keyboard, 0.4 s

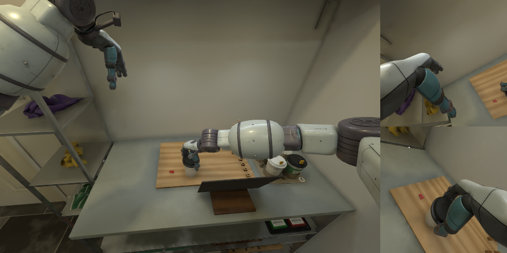R 6 631 555, 1 100 0, -54 0 84, 83, tips 21 5 153, 33 110 154, 9 109 154. L -277 186 576, 0 100 0, 12 0 -99, 119, tips 22 14 152, 30 -130 154, 6 -130 154. Base. Camera 748, 0 58 81, 100 0 0

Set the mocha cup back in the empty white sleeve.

R> d18 r51 w3 e2 x15
